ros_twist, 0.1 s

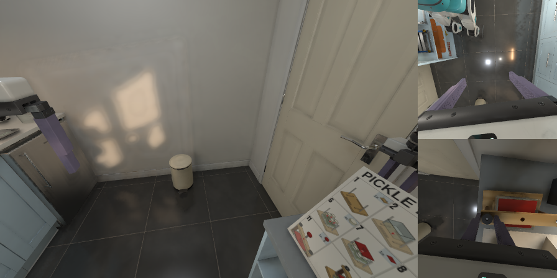R 500 -559 143, 0 0 -100, -99 -16 0, 39. L 361 356 331, 0 0 -100, -29 96 0, 128. Base. Camera 160 3 528, 86 3 -51, 3 -100 0

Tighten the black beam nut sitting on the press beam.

right_twist: {linear: {x: 0.000, y: 0.000, z: 0.000}, angular: {x: 0.00, y: 0.00, z: 1.94}}
right_gripper: {position: 0.039}
left_twist: {linear: {x: 0.000, y: 0.000, z: 0.000}, angular: {x: 0.00, y: 0.00, z: 0.00}}
left_gripper: {position: 0.128}
cmd_vel: {linear: {x: 0.000, y: 0.000}, angular: {z: 0.00}}
